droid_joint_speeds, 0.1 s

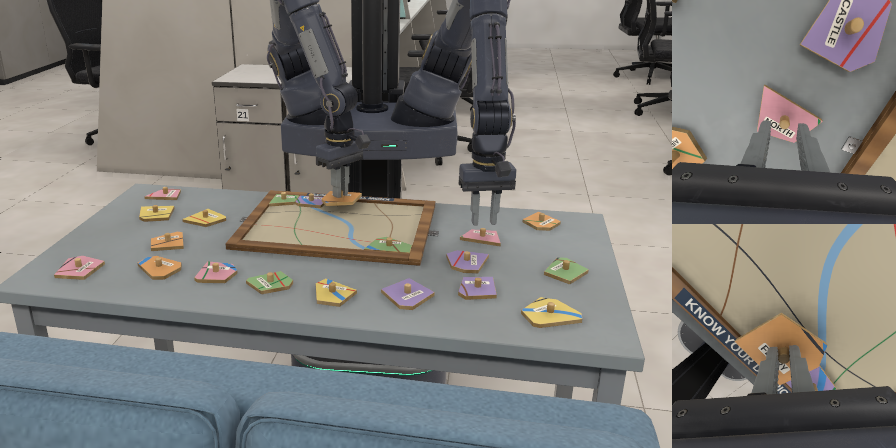R joints -27 51 -2 121 -45 24 19, 342 -49 829, 0 -1 -100, 77 -64 0, 12. L joints -3 48 -21 98 -7 32 5, 481 283 828, 0 0 -100, 18 -98 0, 29. Torso joints 548. Base. Camera 1919 154 1450, -91 -12 -41, -13 99 -2

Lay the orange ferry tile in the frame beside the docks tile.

[0.00, 0.05, -0.02, -0.03, -0.01, -0.02, 0.01, 0.92, 0.03, 0.06, 0.01, -0.01, 0.00, -0.05, -0.01, 0.74, -0.001, 0.000, 0.000, 0.00]
